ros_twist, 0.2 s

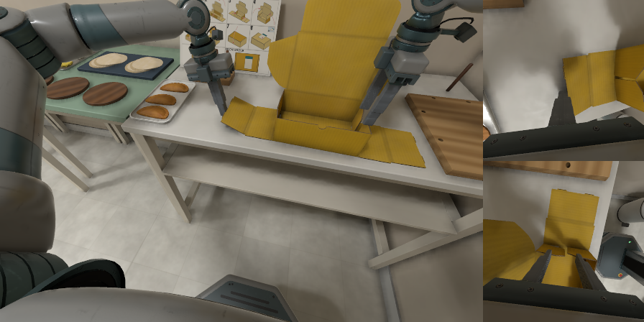R 634 -221 90, 2 0 -100, -100 3 -2, 61. L 631 195 30, -1 -23 -97, -4 -97 23, 0. Base. Camera 128 18 409, 62 14 -77, 23 -97 0

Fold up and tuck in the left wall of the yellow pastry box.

right_twist: {linear: {x: 0.000, y: 0.002, z: 0.001}, angular: {x: 0.00, y: 0.00, z: 0.00}}
right_gripper: {position: 0.062}
left_twist: {linear: {x: -0.004, y: -0.067, z: 0.075}, angular: {x: -0.66, y: 0.02, z: 0.02}}
left_gripper: {position: 0.015}
cmd_vel: {linear: {x: 0.000, y: 0.000}, angular: {z: 0.00}}
